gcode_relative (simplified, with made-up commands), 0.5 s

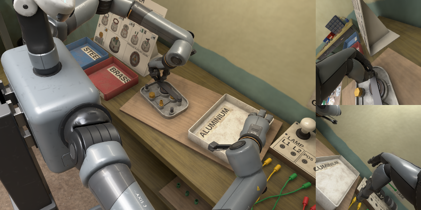R 541 -289 195, 49 19 -85, 73 45 52, 96, tips 17 -13 122, 29 106 123, 6 107 125, -18 107 121. L 517 198 69, -1 1 -100, 24 -97 -1, 7, tips 16 -35 123, 25 -58 125, 6 -59 124, -14 -43 56. Camera -61 -655 969, 39 58 -72, 84 -54 2

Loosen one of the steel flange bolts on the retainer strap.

T2 G91 G1 X-1.8 Y1.5 Z0.5 A0.0 B-0.5 C53.7 S0.0
